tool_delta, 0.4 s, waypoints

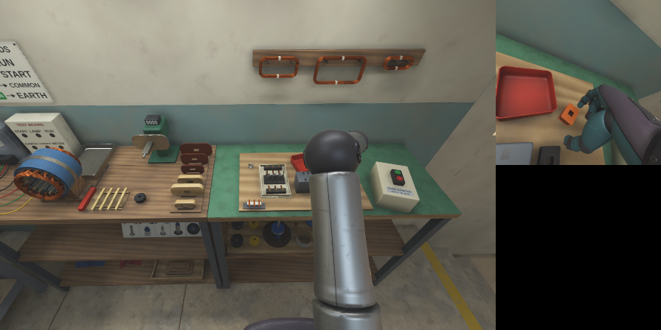R 360 647 679, -5 100 1, 37 1 93, 39, tips 15 10 124, 15 83 125, 6 44 74, -10 40 66, -22 39 60. Camera 730, 0 69 72, 100 0 0

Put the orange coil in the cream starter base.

R501524500499500516501t500500500i500499500m500500499r500500500l500500499
